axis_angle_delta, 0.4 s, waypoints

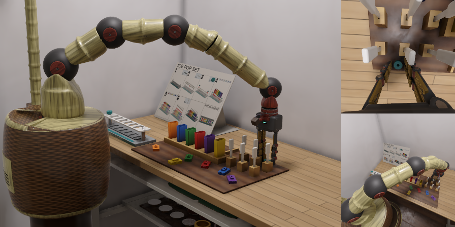R 739 -325 32, 1 0 -100, -32 95 0, 40. Base. Camera -406 -1923 767, 40 87 -28, 91 -42 0

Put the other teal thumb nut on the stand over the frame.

position: 0.0 0.0 0.0; rotation: -0.67 -0.66 -0.33 0.1; gripper: 1.8
base: 0.0 0.0 0.0
